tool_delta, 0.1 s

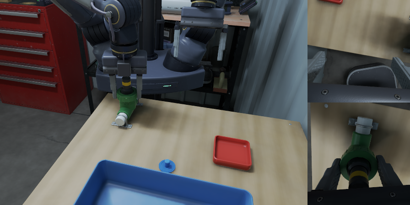R -69 361 567, 0 100 -1, 100 0 2, 56. L 127 265 622, -6 93 -38, -99 0 14, 110. Camera 433, 1 57 82, 100 -2 0

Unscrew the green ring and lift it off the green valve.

R501500501500500499490 L500500500
